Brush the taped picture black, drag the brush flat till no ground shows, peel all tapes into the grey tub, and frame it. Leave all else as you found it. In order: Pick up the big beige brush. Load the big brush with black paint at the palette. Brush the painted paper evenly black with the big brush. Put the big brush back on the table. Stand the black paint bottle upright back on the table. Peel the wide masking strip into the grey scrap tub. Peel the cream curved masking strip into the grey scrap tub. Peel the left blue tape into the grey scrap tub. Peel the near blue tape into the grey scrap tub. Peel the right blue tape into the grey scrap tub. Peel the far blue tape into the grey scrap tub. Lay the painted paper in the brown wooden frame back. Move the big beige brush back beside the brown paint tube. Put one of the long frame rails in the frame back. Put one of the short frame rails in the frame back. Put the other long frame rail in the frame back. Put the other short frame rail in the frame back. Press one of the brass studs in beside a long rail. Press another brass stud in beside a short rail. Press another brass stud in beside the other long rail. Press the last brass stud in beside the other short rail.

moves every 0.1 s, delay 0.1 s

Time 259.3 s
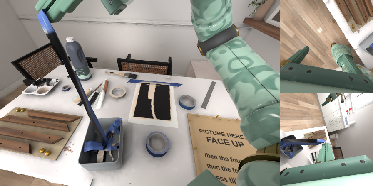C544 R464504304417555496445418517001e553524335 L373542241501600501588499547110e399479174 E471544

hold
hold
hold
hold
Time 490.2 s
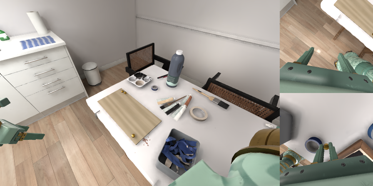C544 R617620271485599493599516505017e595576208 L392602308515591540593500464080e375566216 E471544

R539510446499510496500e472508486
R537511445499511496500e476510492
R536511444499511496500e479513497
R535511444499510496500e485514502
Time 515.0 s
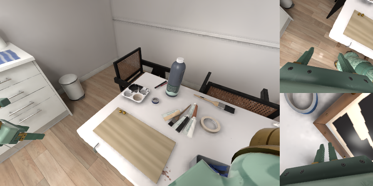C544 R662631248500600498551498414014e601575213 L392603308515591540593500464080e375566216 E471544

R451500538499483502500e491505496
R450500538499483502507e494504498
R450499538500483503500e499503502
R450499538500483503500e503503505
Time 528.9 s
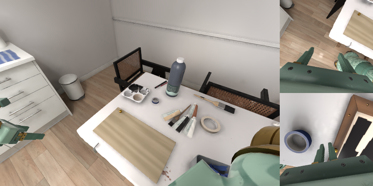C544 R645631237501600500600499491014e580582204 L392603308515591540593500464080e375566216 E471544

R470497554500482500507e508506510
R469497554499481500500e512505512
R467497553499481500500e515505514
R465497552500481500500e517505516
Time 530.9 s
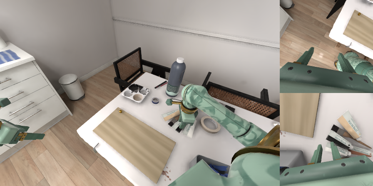C544 R547628333502600500506500600028e598591291 L392603308515591539593500464080e375566216 E471544

R441502522500478502500e455507538
R440502521501478502500e450508532
R440503519501479502500e448505528
R439504518500480501500
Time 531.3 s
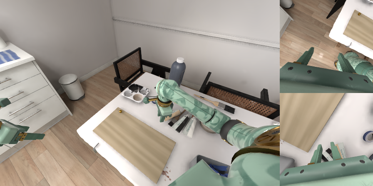C544 R525630342501600500477500597028e583593303 L392603308515591539593500464080e375566216 E471544

R439504516500480501500
R439504515501479502500
R439505514501479502500
R439506512501480501500
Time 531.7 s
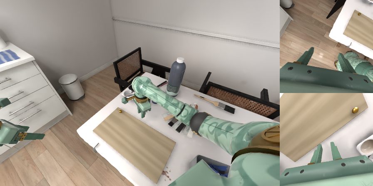C544 R499632349500600499448501586028e557594311 L392603308515591539593500464080e375566215 E471544

R438506512501480501500
R438506511501480501500
R442506509501481501500
R464503505501488501500
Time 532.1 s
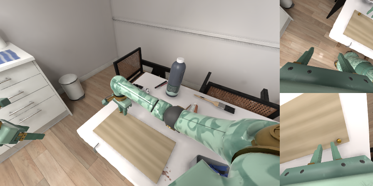C544 R472635355501600499425501566028e531586315 L392603308515591539593500464080e375566216 E471544

R488500502
hold
hold
R509508512
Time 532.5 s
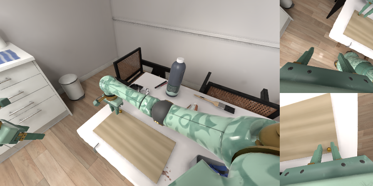C544 R463636357500600499418501558028e521581315 L392603308515591540593500464080e375566215 E471544

R517516524501500500500
R516518522
R509518514501500501500
R504517506
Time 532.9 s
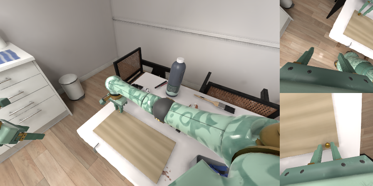C544 R468642364500600500418500558028e522579317 L392603308515591539593500464080e375566215 E471544

R501515501
R500509500
hold
hold
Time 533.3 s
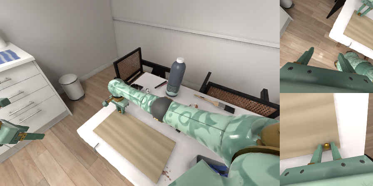C544 R469647366500600500418500558028e521578317 L392603308515591540593500464080e375566216 E471544

R501503500500500500472
hold
hold
hold
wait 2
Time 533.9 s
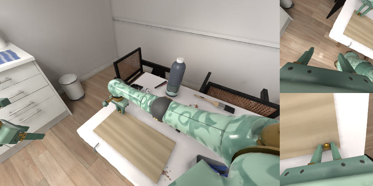C544 R469647366500600500418500558028e520578317 L392603308515591540593500464080e375566216 E471544

hold
hold
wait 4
R501488499
R501473499
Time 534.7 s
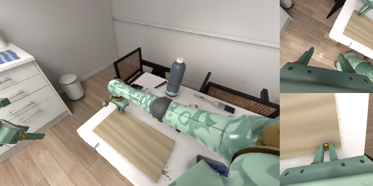C544 R469647366500600500418500558017e521578317 L392603308515591540593500464080e375566216 E471544

R500466499
R505467498499501500500
R525475491498506501500
R547485483497512501500
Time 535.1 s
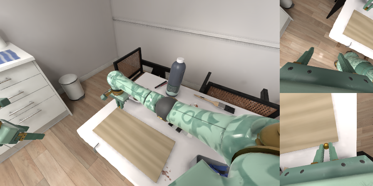C544 R471633365499600500420499559017e526579318 L392603308515591540593500464080e376566216 E471544

R559489479497515501500
R560490477497516500500
R559491476497516500500
R558491476496516500500
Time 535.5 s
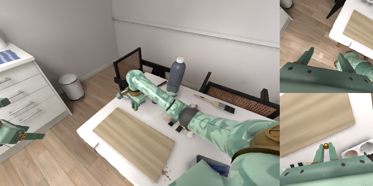C544 R496628356497600499435499576017e550591315 L392603308515591540593500464080e375566215 E471544

R558491474496516500500
R558492473496516500500
R557492472497517500500
R556493471497517500500e561483475
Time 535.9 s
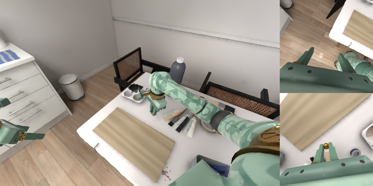C544 R521624344495600496456501590017e579589310 L392603308515591540593500464080e375566215 E471544

R556493470497517500500e558481469
R556494470497517500500e556475465
R554494469497518500500e549477457
R553495467497518500500e539485447
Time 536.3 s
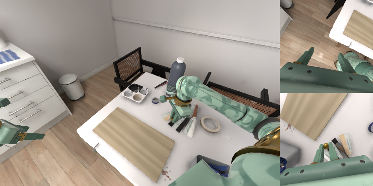C544 R548620329492600495484504599017e610578290 L392603308515591540593500464080e375566215 E471544

R553496466497518499500e531491438
R553496465497518499500e520495433
R553497464498518498500e511497429
R552498462498519498500e502497427
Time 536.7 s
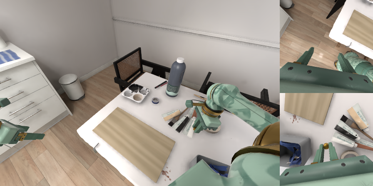C544 R568619316490599494508506599017e618577269 L392603308515591540593500464080e375566215 E471544

R551498461498519498500e492499428
R549499459498519498500e483500431
R548500457498520498500e478496436
R547500456498520499500e474494441
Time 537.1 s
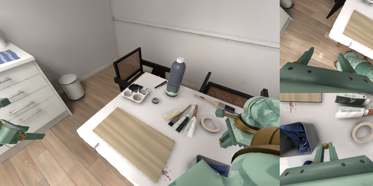C544 R589618299490599495536508593017e615577237 L392603308515591540593500464080e375566216 E471544

R546501454498519499500e470494446
R545502453498519498500e468495454
R543503452498519498500e467497462
R540504451499519499500e467498469
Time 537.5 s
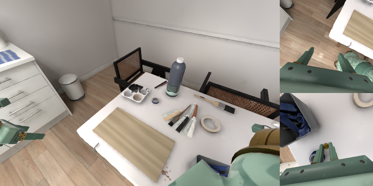C544 R611618276491599496564509576017e598575210 L392603308515591540593500464080e375566216 E471544

R539505449499520499500e469499475
R537506448498519498500e473500481
R535506447498519498500e475502485
R533507446499519498500e478502489
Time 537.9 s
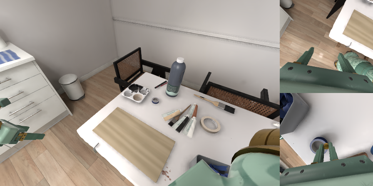C544 R625620257491600497581509558017e588574202 L392603308515591540593500464080e375566216 E471544

R531508444499519498500e481503492
R530508442499519498500e484504495
R528509442499518498500e488505498
R525510442499518498500e493504500
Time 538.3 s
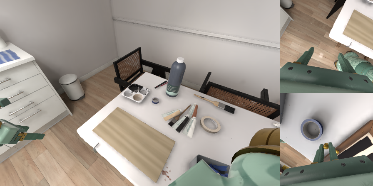C544 R639623233492600499594508533017e580576199 L392603308515591540593500464080e375566216 E471544

R523511441499518498500e496504501
R521511440499517497500e500502501
R519512440499517497500e503501502
R518512439499517497500e508499503
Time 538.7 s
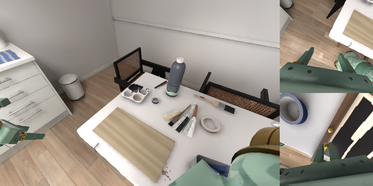C544 R649627207495600500600505508017e579577199 L392603308515591540593500464080e375566216 E471544

R516513438499516498500e513494503
R513513439499515498500e518491503
R511513443499514497500
R509512447499513497500
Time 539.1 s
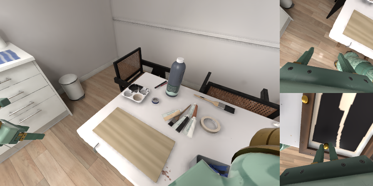C544 R656633178498600501598502482017e588573201 L392602308515591540593500464080e375566216 E471544

R506509461499509498500
R502504482498504499500
R500501495
hold
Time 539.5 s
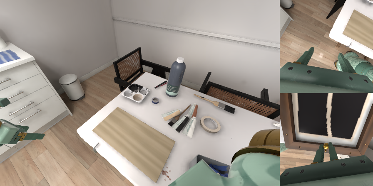C544 R657636168500600500597500474017e595568203 L392602308515591540593500464080e375566216 E471544

hold
hold
R492501488
R486502478
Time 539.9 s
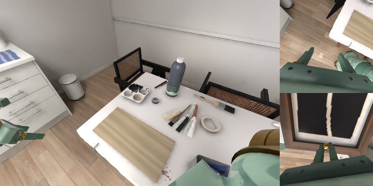C544 R657636168500600500597500474017e595568203 L392602308515591540593500464080e375566216 E471544

R490503483
R497505494
R500508500
R500510500
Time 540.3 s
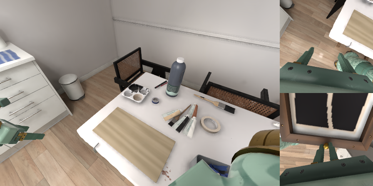C544 R653638162499600500597501474017e596567202 L392602308515591540593500464080e375566215 E471544

R500507500
hold
hold
R500501500500501500510
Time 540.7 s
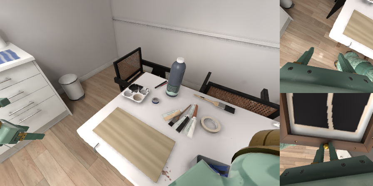C544 R653640162500600500597500474017e597567203 L392602308515591540593500464080e375566215 E471544

hold
hold
hold
R500498500
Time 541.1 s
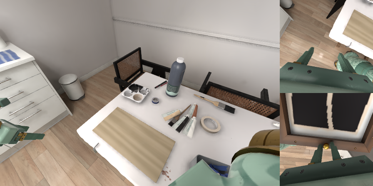C544 R653640162500600500596500473027e597567203 L392602308515591540593500464080e375566216 E471544

R500490500
R500483499
R500487499
hold
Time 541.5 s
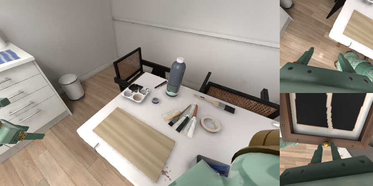C544 R653635162500600500596500473027e594567201 L392602308515591540593500464080e375566216 E471544

R500499501
R500500501501499500473
hold
R500500500500500500500
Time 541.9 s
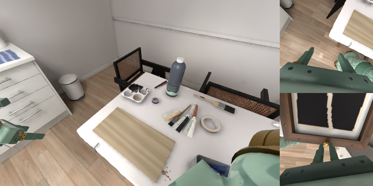C544 R653635162500600501597500474000e594566201 L392602308515591540593500464080e375566216 E471544

hold
R500501500
R500505500
R500510500
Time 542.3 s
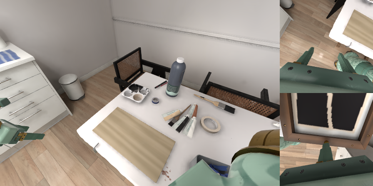C544 R653635162500600500596500474000e594567201 L392602308515591540593500464080e375566216 E471544

R500513500
R500514500
R500515500
hold
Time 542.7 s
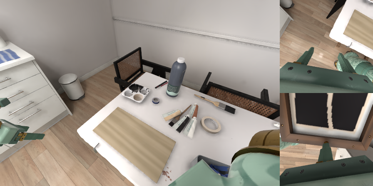C544 R654637161500600500597500474000e598566202 L393603308515591539593500464080e376566215 E471544

R500514501
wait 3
R500515501
hold
hold
R500505501
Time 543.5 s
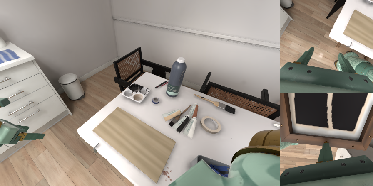C544 R654637161500600501597500474000e599565203 L393603308515591539593500464080e376566215 E471544

R500494501
R500485500
R502478503500502498517
R512481520502510493500e482512495
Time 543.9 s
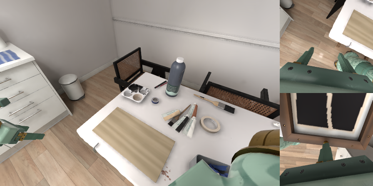C544 R653634162499600501596501474000e593566201 L392602308515591540593500464080e375566216 E471544

R523487538504518488526e477521498
R526487546505522486500
R524485549507523486517
R522481548507524487500
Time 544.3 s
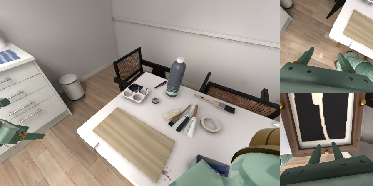C544 R663626179519598503584485448049e582575199 L392602308515591540593500464080e375566216 E471544

R520479546507524488518e490515506
R518479545507524489500e493515508
R516478543507524490500e497512508
R512478541507525490500e499512509
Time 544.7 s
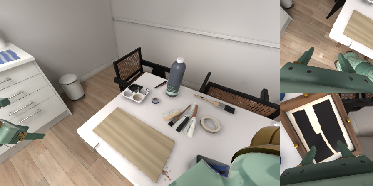C544 R670619197536593502560479423070e579580201 L392603308515591540593500464080e375566216 E471544

R509479538506525490500e500513511
R507482535505525490500e502514514
R505485532504525490500e503516517
R503489529503524489500e502519520
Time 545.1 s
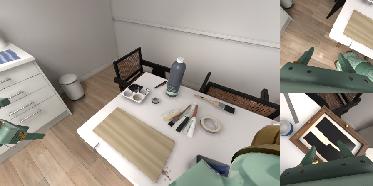C544 R675609214550586493523479405070e579586206 L392603308515591540593500464080e375566216 E471544

R501493525503524487500e500521524
R499498522502524486500
R496503518502523485500
R495509515501522483500
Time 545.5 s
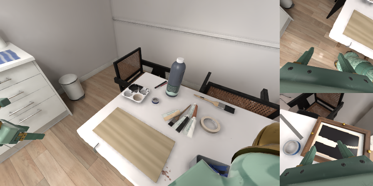C544 R675606225561576475482483403070e579595216 L392603308515591540593500464080e375566216 E471544

R494513512500521482500
R493519508500519481500
R493521505500517481500
R495513503500510488500
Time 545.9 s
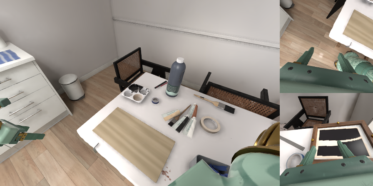C544 R672612231569558456450494414070e572604228 L392603308515591540593500464080e375566216 E471544

hold
hold
hold
R500500499
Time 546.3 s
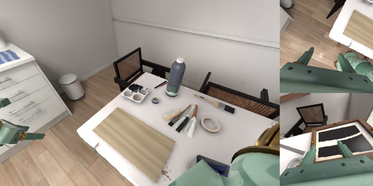C544 R671615232570550450442500419070e568607231 L392603308515591540593500464080e375566216 E471544

hold
hold
hold
hold
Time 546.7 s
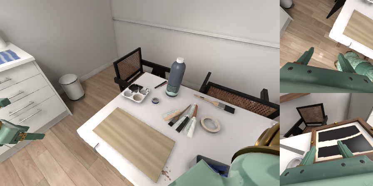C544 R671615232570550450442500418070e568606231 L392603308515591540593500464080e375566216 E471544

hold
hold
hold
hold
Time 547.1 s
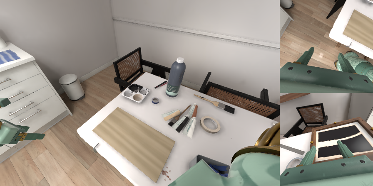C544 R671615232570550450442500418070e568606231 L392603308515591540593500464080e375566216 E471544

done
